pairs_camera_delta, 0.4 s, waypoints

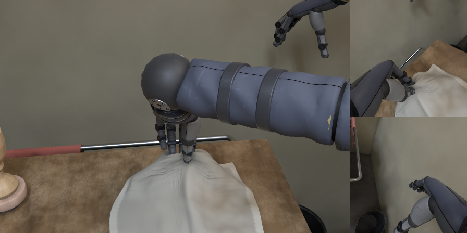R 292 -163 938, 3 84 54, -76 -33 56, 96, tips 15 -12 123, 21 106 124, 4 106 125, -13 107 122, -28 104 102. L 23 63 709, 3 84 54, -9 54 -84, 0, tips 15 -38 125, 21 -53 126, 5 -52 126, -13 -47 122, -28 -48 109. Camera 1302, -3 -84 -54

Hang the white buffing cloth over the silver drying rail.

R: position x=+0 y=+0 z=+0 | L: position x=-49 y=-75 z=+115 rotation rx=+0.0 ry=-7.9 rz=-5.2 thumb thumb_x=+5 thumb_y=-40 thumb_z=-21 index index_x=-2 index_y=+22 index_z=-11 middle middle_x=+0 middle_y=+12 middle_z=-6 ring ring_x=+0 ring_y=+0 ring_z=+0 little little_x=+0 little_y=+0 little_z=+0
